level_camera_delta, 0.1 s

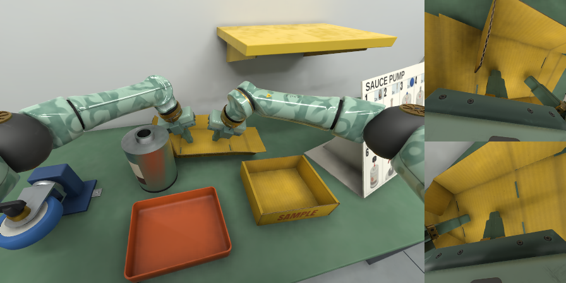R 12 388 463, -34 88 34, 94 33 9, 0. L -82 397 462, 32 94 14, 94 -33 5, 0. Base. Camera 412, 0 66 75, 100 0 0

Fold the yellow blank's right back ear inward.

R537493516505510498500 L499510501500500501501 B500500500
